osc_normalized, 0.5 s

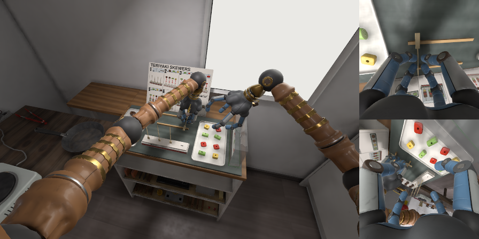R 719 -111 191, 9 54 -84, -95 29 9, 112, tips 0 -66 179, 66 0 179, 0 66 178, -66 0 178. L 835 54 49, 2 17 -98, -61 78 12, 22, tips 0 21 178, 20 0 179, 0 -21 179, -21 0 179. Base. Head 7 45. Camera 120 8 758, 70 9 -71, 12 -99 0

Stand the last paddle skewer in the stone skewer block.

[0.000, 0.000, 0.000, 0.000, 0.000, 0.000, -0.15, 0.000, 0.000, 0.000, 0.000, 0.000, 0.000, 0.000, 0.000, 0.000, 0.000, 0.000, 0.000, -0.002, -0.002, -0.104, 0.000, 0.000, 0.000, 0.78, 0.000, 0.000, 0.000, 0.000, 0.000, 0.000, 0.000, 0.000, 0.000, 0.000, 0.000, 0.000, 0.000, 0.000, 0.000, 0.000, 0.000]
